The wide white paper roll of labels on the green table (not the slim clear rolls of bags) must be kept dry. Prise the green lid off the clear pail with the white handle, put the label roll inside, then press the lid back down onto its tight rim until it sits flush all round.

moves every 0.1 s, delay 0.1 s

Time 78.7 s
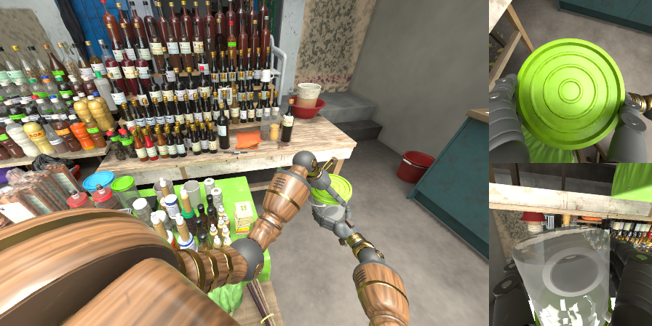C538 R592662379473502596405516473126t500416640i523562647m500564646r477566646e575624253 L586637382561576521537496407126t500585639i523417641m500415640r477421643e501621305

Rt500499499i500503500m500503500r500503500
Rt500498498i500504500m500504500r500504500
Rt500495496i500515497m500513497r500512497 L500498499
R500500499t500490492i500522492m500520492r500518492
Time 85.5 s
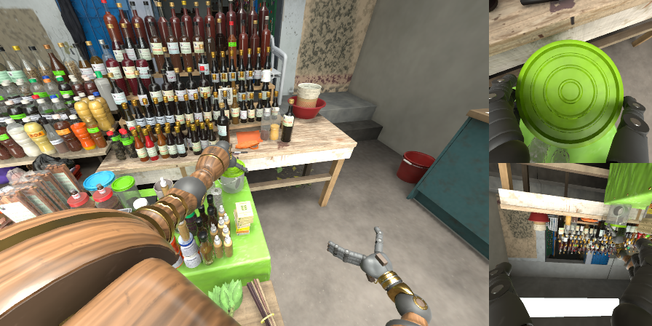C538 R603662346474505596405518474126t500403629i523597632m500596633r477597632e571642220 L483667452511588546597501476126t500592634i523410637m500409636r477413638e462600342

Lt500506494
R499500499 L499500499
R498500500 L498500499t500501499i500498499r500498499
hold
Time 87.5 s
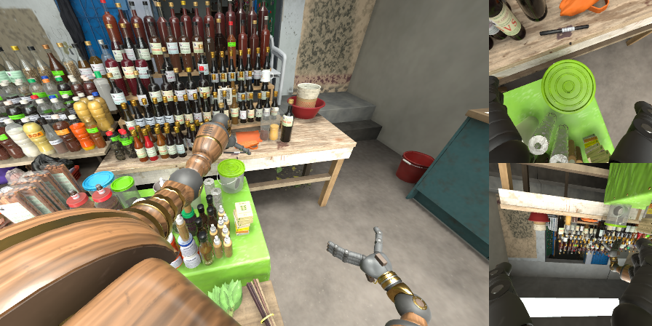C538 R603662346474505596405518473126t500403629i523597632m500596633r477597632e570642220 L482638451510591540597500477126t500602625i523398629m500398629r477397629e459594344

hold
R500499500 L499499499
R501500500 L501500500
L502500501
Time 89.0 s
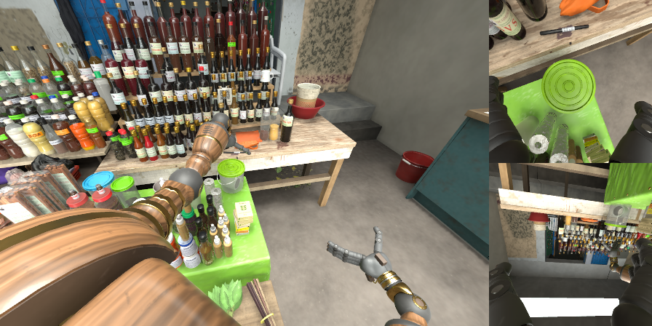C538 R602662346474505596405519473126t500403629i523597632m500596633r477597632e571642220 L482638451509591540597500477126t500602625i523398629m500398629r477397629e459594344

hold
R500499500
hold
L501500500
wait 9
L502500500
hold
hold
hold
L500499499
hold
hold
L498499500
hold
hold
hold
hold
L500499499
L499500500
hold
hold
L499499499
hold
hold
hold
L502500500
hold
hold
hold
hold
L499498499
L501499500
L502500501
hold
hold
L500499499
L500500499
L499500499
hold
hold
hold
R499499499 L499499499
hold
hold
hold
hold
L498499500
hold
hold
hold
L502499499
hold
hold
L499499500
L501500501
hold
hold
L500499499
hold
hold
hold
hold
hold
hold
hold
R499499500 L498499499
hold
R499500501
R499500501
hold
hold
hold
hold
hold
R501500499
hold
hold
hold
hold
hold
R501500500 L502500500
R501500500 L503500500
hold
R500499499 L500499500
hold
hold
hold
L498499499
hold
hold
L500500500
R499499500
L500499499
L499500500
hold
hold
hold
hold
hold
hold
L500499499
R500499498500501500500 L500498499
hold
R501500499
R501500499 L503501500
hold
hold
R500499500 L499499500
hold
R499500501 L498499500
R499500500
hold
hold
L500500500
hold
hold
hold
L499499499
L499500500
hold
R500499499
hold
hold
hold
L501500500
done
